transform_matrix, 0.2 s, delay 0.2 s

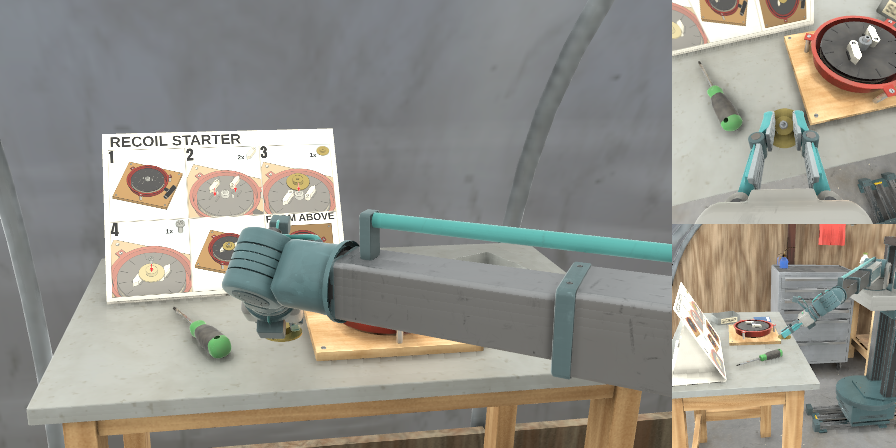R 736 644 932, 77 -14 -63, -18 -98 0, 23. Camera -147 705 1341, 95 -14 -29, -15 -99 1
matrix: 0.615 -0.185 0.767 0.736 -0.115 -0.983 -0.145 0.644 0.780 0.001 -0.626 0.932; gripper: 0.023

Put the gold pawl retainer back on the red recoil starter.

matrix: 0.614 -0.186 0.767 0.791 -0.116 -0.982 -0.146 0.564 0.781 0.001 -0.625 0.976; gripper: 0.000
